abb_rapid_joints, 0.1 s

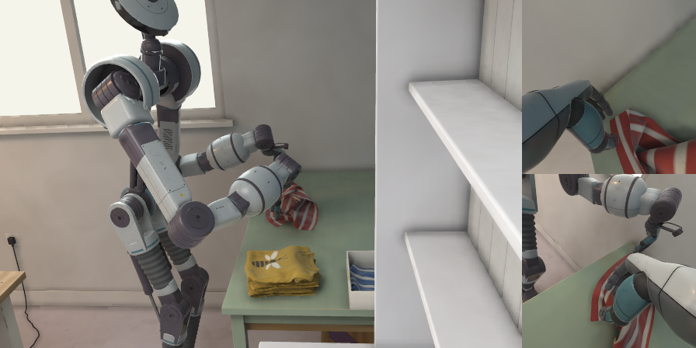R joints 47 24 -64 105 74 -73 -53, 424 116 832, -2 5 -100, -45 89 5, 40, tips 21 28 154, 30 88 155, 6 88 155. L joints -8 12 18 128 -20 -101 68, 346 507 825, 0 3 -100, -6 -100 -3, 42, tips 21 -27 153, 30 -89 154, 5 -89 154. Torso joints 550. Base. Camera 907 -1690 1685, -26 90 -35, 96 26 -7
T_ROB_R: MoveAbsJ [46.8,24.4,-64.0,105.5,73.9,-73.3,-53.4], vmax, fine, tool0;
T_ROB_R: g_MoveTo 39.8;
T_ROB_R: Set_thumb [21.5,27.7,153.5];
T_ROB_R: Set_index [29.9,87.7,154.8];
T_ROB_R: Set_middle [5.7,88.1,154.7];
T_ROB_L: MoveAbsJ [-7.9,12.2,18.3,127.8,-20.4,-100.8,68.3], vmax, fine, tool0;
T_ROB_L: g_MoveTo 42.0;
T_ROB_L: Set_thumb [21.2,-26.7,153.0];
T_ROB_L: Set_index [29.9,-89.2,154.5];
T_ROB_L: Set_middle [5.5,-88.9,154.2];
Set_torso [549.6];
Set_base [0.0,0.0,0.0];

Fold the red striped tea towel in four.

T_ROB_R: MoveAbsJ [46.7,24.4,-64.1,105.5,73.9,-73.2,-53.4], vmax, fine, tool0;
T_ROB_R: g_MoveTo 40.3;
T_ROB_R: Set_thumb [21.3,27.9,153.5];
T_ROB_R: Set_index [29.9,87.8,154.8];
T_ROB_R: Set_middle [5.7,87.7,154.2];
T_ROB_L: Set_thumb [21.6,-27.0,153.7];
T_ROB_L: Set_index [29.4,-88.8,155.0];
T_ROB_L: Set_middle [5.5,-89.0,154.1];
